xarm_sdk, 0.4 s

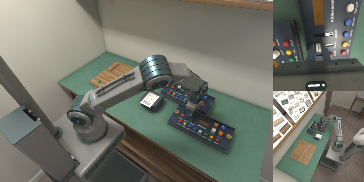R 492 -365 59, 0 1 -100, -100 1 0, 17. Base. Camera -137 -483 820, 56 46 -69, 59 -81 -6
arm.set_servo_cartesian([492.0, -365.4, 59.2, 179.8, 0.6, -90.6])
arm.set_gripper_position(134)
base.move(0.0, 0.0, 0.0)

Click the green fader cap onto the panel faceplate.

arm.set_servo_cartesian([490.8, -353.0, 84.0, 180.0, 0.5, -89.6])
base.move(0.1, 0.0, 0.0)
